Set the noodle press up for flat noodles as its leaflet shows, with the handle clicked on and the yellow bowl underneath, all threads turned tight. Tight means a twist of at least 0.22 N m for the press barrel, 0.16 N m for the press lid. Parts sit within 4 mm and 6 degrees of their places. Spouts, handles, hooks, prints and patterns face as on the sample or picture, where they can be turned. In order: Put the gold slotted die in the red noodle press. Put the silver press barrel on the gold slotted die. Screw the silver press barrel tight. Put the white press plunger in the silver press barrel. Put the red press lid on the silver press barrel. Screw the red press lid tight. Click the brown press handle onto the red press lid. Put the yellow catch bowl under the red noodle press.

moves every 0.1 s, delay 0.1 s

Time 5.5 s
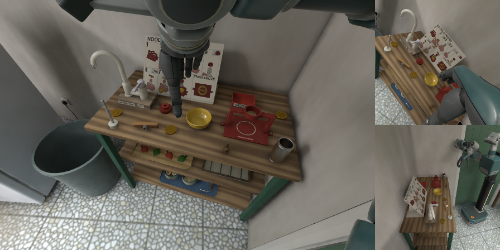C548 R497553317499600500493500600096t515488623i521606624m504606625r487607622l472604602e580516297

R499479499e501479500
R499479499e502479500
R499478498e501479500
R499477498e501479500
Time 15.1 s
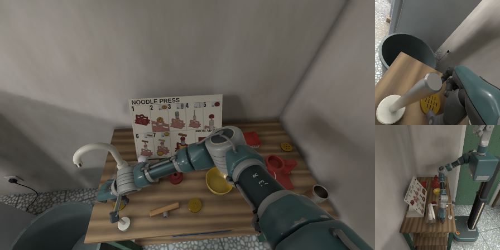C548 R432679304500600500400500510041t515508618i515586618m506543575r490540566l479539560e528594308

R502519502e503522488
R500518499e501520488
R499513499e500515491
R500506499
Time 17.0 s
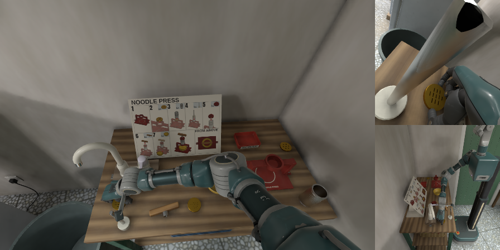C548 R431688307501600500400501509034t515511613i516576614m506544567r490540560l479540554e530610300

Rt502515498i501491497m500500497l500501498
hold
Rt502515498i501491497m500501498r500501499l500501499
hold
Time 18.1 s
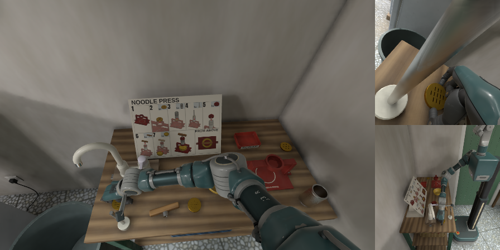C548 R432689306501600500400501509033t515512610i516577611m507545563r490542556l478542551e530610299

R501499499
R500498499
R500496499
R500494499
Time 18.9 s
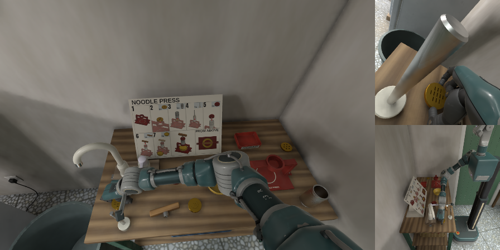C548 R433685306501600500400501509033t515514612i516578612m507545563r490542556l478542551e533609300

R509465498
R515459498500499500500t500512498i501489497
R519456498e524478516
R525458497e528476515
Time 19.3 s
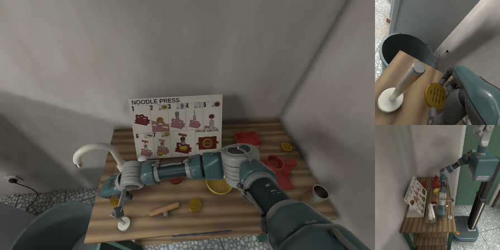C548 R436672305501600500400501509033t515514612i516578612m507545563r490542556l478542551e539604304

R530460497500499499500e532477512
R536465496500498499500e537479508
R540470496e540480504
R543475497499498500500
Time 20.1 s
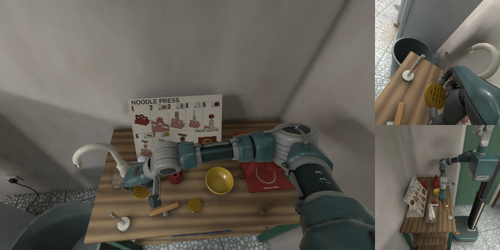C548 R465647304500600500400500505033t514514612i515578612m507545563r490542556l478542551e570588307

R549492500
R549494502500497500500
R549496504499497500500e542479477
R548497507499497499500e540478476
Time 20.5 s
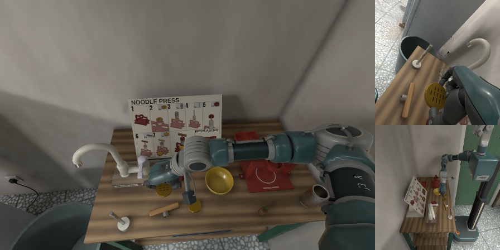C548 R485644304501600501400501501033t514514612i515578612m507545563r490542556l478542551e589582300

R547499508500497499500
R547501510500496499500
R548503512
R547503514500497500500
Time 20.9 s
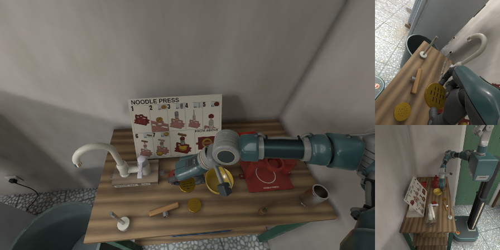C548 R505643307501600500400501496033t514514612i515578612m507545563r490542556l478542551e603574289

R547504514500497500500
R546504515500497499500
R546504515500497499500
R546503515e513492480
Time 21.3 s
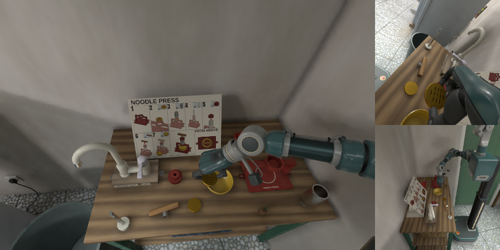C548 R524645313501600500400501493033t514514612i515578612m507545563r490542556l478542551e613571278

R547503515500498500500
R547503515
R547503515500498499500
R547503514
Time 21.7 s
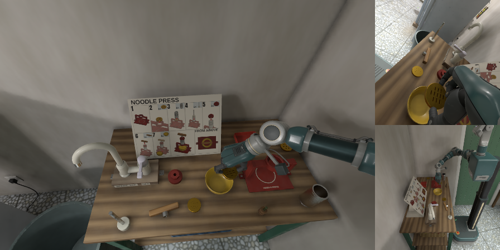C548 R543646320500600500400500490033t514514612i515578612m507545563r490542556l478542551e617569270

R546502514
R546503513500499500500
R547504514e502497496
R547505514501498499500
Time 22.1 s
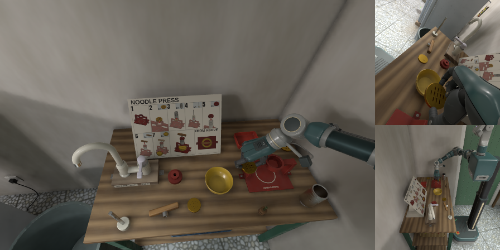C548 R562648325501600500401500489033t514514612i515578612m507545563r490542556l478542551e619568266

R546505514
R543506512500499499500t500512498r500501500
R538508510
R529509508500499500500
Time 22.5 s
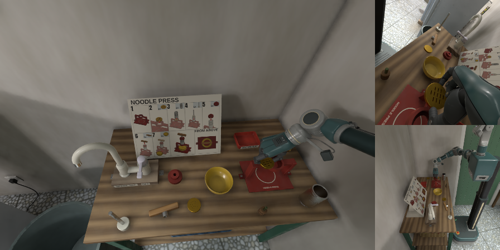C548 R581650331501600500401501487033t514514612i515578612m507545563r490543556l478542551e619568266

R520509505
R511506503
R504503500
hold
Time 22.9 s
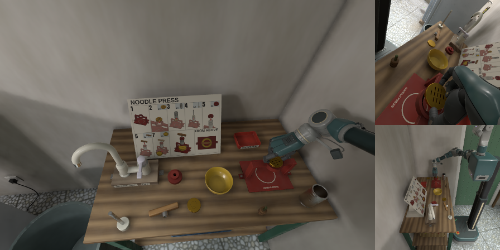C548 R591654334500600500401500486033t514514612i515578612m507545563r490543556l478542551e617571268

hold
hold
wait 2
R498498499
hold
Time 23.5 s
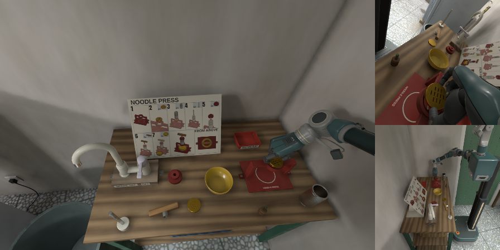C548 R591654334501600500401501486033t514514612i515578612m507545563r490543556l478542551e617571269

hold
hold
R501501502497500500500
R503503505495500500500
R502506505495500500500
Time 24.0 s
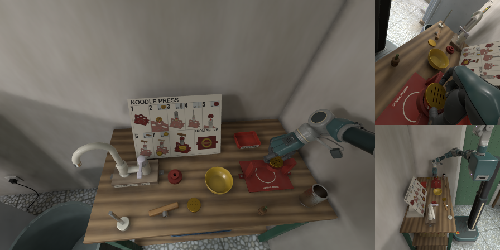C548 R591654335501600498401500486033t514514612i515578612m507545563r490543556l478542551e617571270

R501507502
hold
R499501498
hold
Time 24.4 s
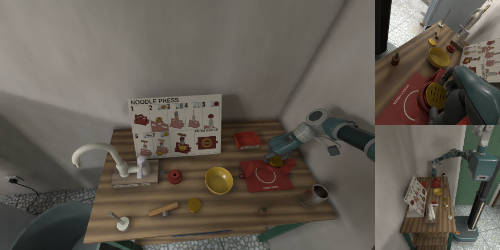C548 R592656336501600495401500486032t513514611i515578612m507545563r490543556l478542551e615573273

hold
hold
R500501498t501509499i501491498
Rt500503500i500497500
R500500498500501500500t500499501i500500501
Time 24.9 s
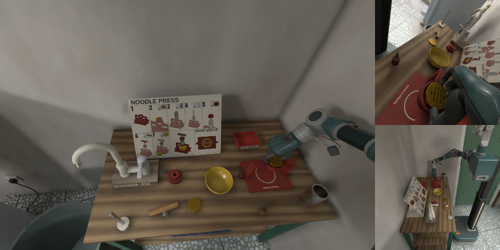C548 R592657336501600495401500486032t513514611i515579612m507545563r490543556l478542551e615573273

R500499498t500498503i500501503
R500498498t500498504i500501504
R499497498t500497505i500502505
R499496498t499496505i500504506
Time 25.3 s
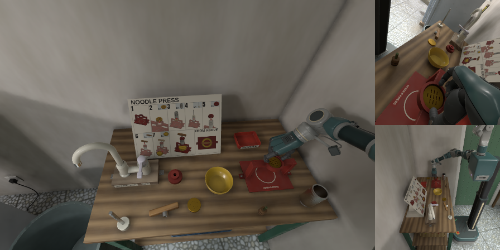C548 R593656336500600495401500487034t513514614i515580616m507545563r490543556l478542551e615573273

R499491498t498496504i500504505e501494501
R500484498t499497503
R500476499t501498501i500501500m500499503r500499502l500499501
R499472499t503498500i500501499m500499506r500500504l501498505
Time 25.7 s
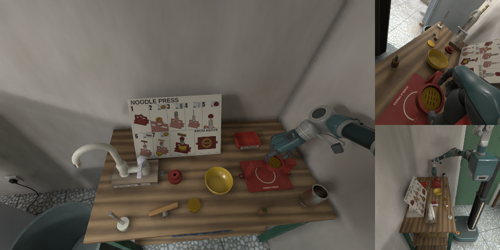C548 R593651335501600495401500487040t511509619i515584621m507545563r490543556l478542551e616571272

R499475499i500502499m500500506r500499504l500499503
R499481499t502499500i500502499m499500506l501498503
R499490499m499500505r500497504l501498503
Rm500500504
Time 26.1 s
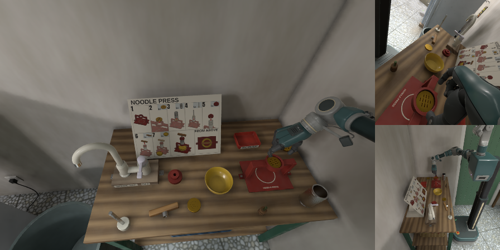C548 R593643335501600495401500487042t514507619i515586620m506544571r490542561l478539555e618568270

Rr500499503
Rr500500502l500500501
Rm500500501l500500501
Rt500499500i500501501
Rt501495502i502506503m499501512r500500501
Rt501489504i505509505m498511533
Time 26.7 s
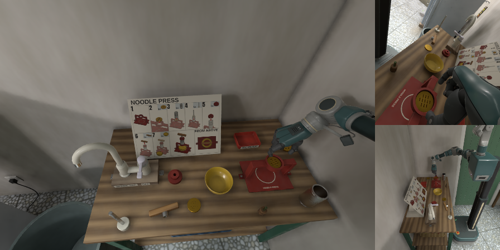C548 R593643335500600495401500487043t515507619i515587620m506544574r490540565l478538558e618567269

Rt500485504i507515504m499541547l501501501
Rt500487502i506509502m501555535
Rt501492500i504507499m502543516
Rt500497499m501526502
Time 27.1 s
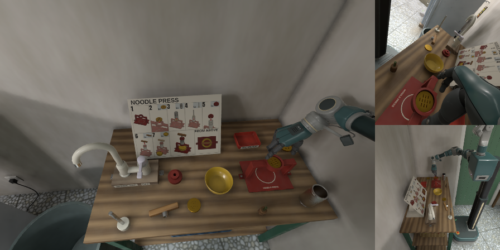C548 R592643335500600495401500487086t515491624i522603625m505580624r490540566l479539559e618567269

hold
hold
hold
hold
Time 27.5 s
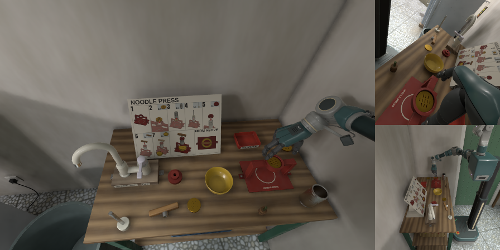C548 R592643335500600495401500487096t515488623i524605625m506606626r490540566l479539559e618568269

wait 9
R499496498500504500500t500507502i500497501m500498500
R500492497500509500500t500513502i500492501m500492500
R504489494501514500500t500516501i500488501m500489500
R507488491501518500500m500489500
R511490487501520500500t499502499i500496498m500489499
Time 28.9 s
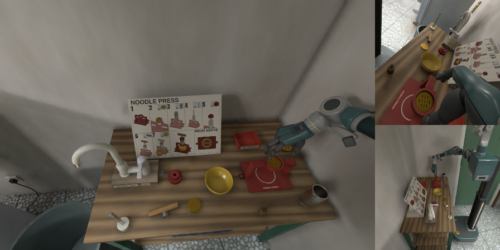C548 R593640335500600495400500498081t516501625i523596627m506599626r490540566l479539559e620566265

R513492484501520500500t499502500i500496499m500496500
R516495482501520499500i500498499m500496500
R517497481500520499500t500504500i500501500m500499500
R517500480500520500500t501509500i500499500m500496500r500501499l500500499
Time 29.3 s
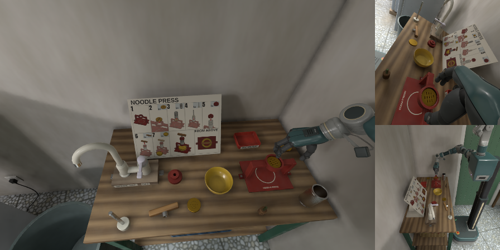C548 R599637329499600496403500525069t515505624i523589625m506590625r490540566l479539559e624562253

R517502480501520500500t500501500i500498500m500499500r500501500l499500500
R517504480501520500500t500497500l500500501
R516504482501520499500r500500501l500500501
R514506483500521499500
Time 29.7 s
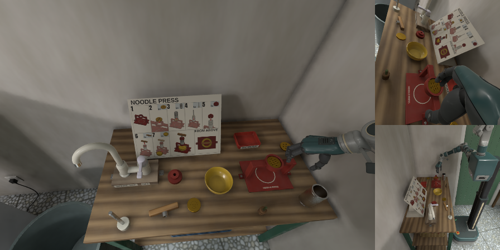C548 R606638322499600497414500551064t515508625i523588625m506587625r490541566l478539559e626557240

R513507484500520499500
R514508485501520500500e500494479
R514508487501520500500
R514508487501520499500
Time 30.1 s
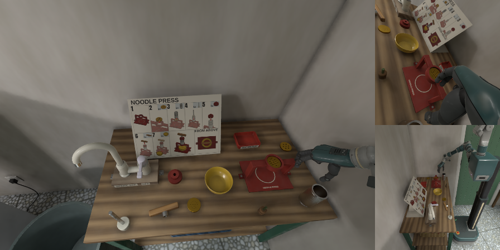C548 R612641316499600498432500573066t515506624i523588625m506588625r490540566l478539560e626553231

R514509487500520499500
R516510488500520499500
R517512489500520499500
R517515490500520499500
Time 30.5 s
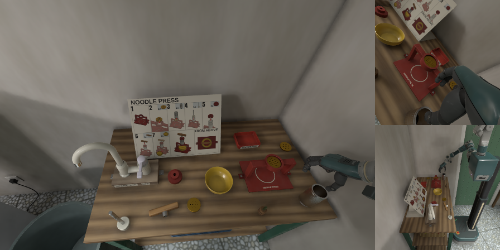C548 R619645311499600499455500589066t515506624i523588625m506588625r490540566l478539560e626550225

R516517491500519499500
R512519493500514499500
R507518496500510499500
R502511499
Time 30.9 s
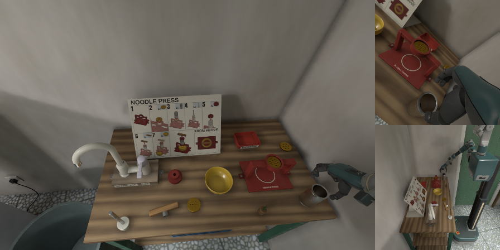C548 R626652308500600499479501598066t515506624i523588625m506588625r490540566l478539560e626549225

R499504499
hold
hold
hold
hold
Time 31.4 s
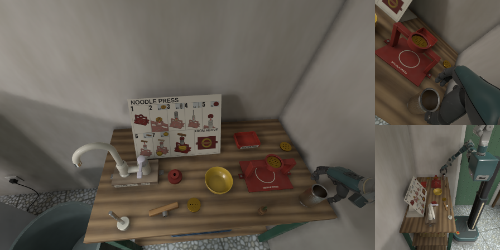C548 R627655307500600499483501598066t515506624i523588625m506588625r490540566l478539560e626550226

hold
R497499501
hold
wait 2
R500505499
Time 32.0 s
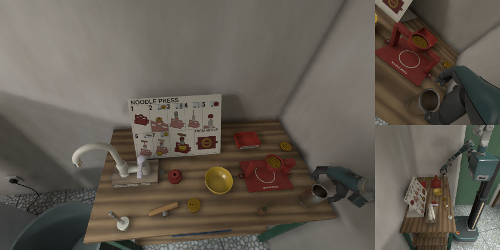C548 R626655308500600499483501598066t515506624i523588625m506588625r490540566l478539560e626550227

R502512498
R502519499
R501520500t500503500i500497500m500497500
R499517500t500505500i500495500m500495500
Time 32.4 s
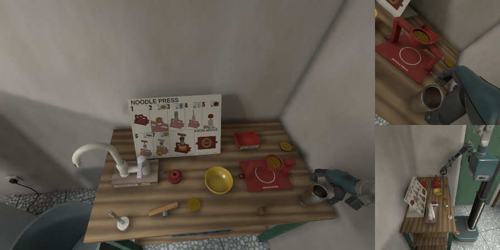C548 R627661307500600499483501598066t515506624i523588625m506587625r490540566l478539560e626553228

R498511500i500495500
R498505499t500504500i500495500m501495500
R498501499500501500500t500504500i500495500m501495500
R498499499500500500500t500499500i500495500m500495500
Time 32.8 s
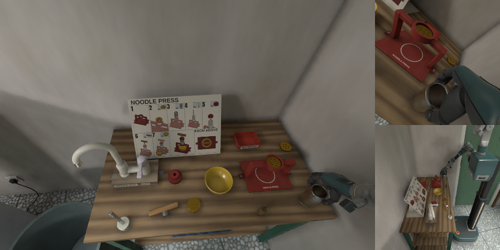C548 R627666307500600499483501598055t515511624i523581625m506581625r490540566l478539560e626557230

R498498500i500495500m500495500
Ri501500500m500495500
Ri500501500m500495500
Rt500502500i500499500m500499500
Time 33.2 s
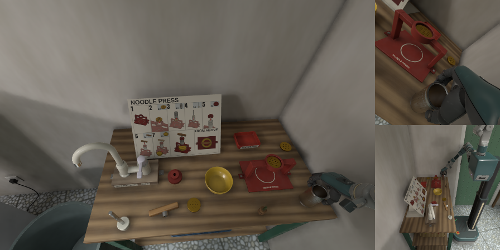C548 R627666307500600499483501598053t515509624i524578625m507576626r490540566l478539560e626557230

Rt501512499i499494499m500496498r500500498l501500498
Rt501522497i499489498m499491497r500500497l501500497
Rt502527495i499487498m499488496r500500497
Rr500500497l501500497
